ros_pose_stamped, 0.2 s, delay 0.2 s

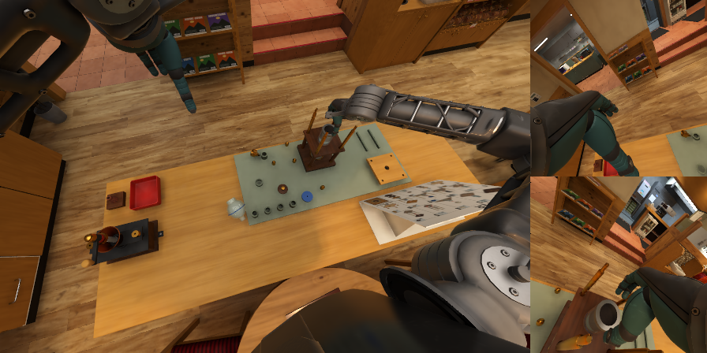R 457 -477 258, -6 -5 -100, 84 -54 -2, 68, tips 15 5 124, 24 87 125, 7 87 125, -11 42 57. L 531 -39 564, 0 0 -100, -100 0 0, 96, tips 15 12 123, 21 -106 124, 4 -106 125, -13 -107 122. Head -31 67. Camera 210 -30 796, 33 -20 -92, -52 -86 0
right_pose: {position: {x: 0.4574, y: -0.4768, z: 0.2576}, orientation: {x: 0.877, y: 0.479, z: -0.038, w: 0.009}}
right_gripper: {position: 0.0676}
right_thumb: {thumb_x: 0.0145, thumb_y: 0.0047, thumb_z: 0.1244}
right_index: {index_x: 0.0240, index_y: 0.0874, index_z: 0.1252}
right_middle: {middle_x: 0.0068, middle_y: 0.0871, middle_z: 0.1251}
right_ring: {ring_x: -0.0106, ring_y: 0.0417, ring_z: 0.0575}
left_pose: {position: {x: 0.5312, y: -0.0387, z: 0.5637}, orientation: {x: 0.707, y: -0.707, z: 0.000, w: 0.000}}
left_gripper: {position: 0.0960}
left_thumb: {thumb_x: 0.0151, thumb_y: 0.0120, thumb_z: 0.1231}
left_index: {index_x: 0.0211, index_y: -0.1057, index_z: 0.1242}
left_middle: {middle_x: 0.0040, middle_y: -0.1062, middle_z: 0.1253}
left_ring: {ring_x: -0.0125, ring_y: -0.1069, ring_z: 0.1216}
head: {pan: -0.541, tilt: 1.171}

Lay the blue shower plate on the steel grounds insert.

right_pose: {position: {x: 0.4594, y: -0.4439, z: 0.3350}, orientation: {x: 0.862, y: 0.506, z: -0.038, w: 0.012}}
right_gripper: {position: 0.0702}
right_thumb: {thumb_x: 0.0146, thumb_y: 0.0039, thumb_z: 0.1243}
right_index: {index_x: 0.0240, index_y: 0.0892, index_z: 0.1252}
right_middle: {middle_x: 0.0067, middle_y: 0.0901, middle_z: 0.1249}
right_ring: {ring_x: -0.0099, ring_y: 0.0402, ring_z: 0.0653}
left_pose: {position: {x: 0.5312, y: -0.0389, z: 0.5637}, orientation: {x: 0.707, y: -0.707, z: 0.000, w: 0.000}}
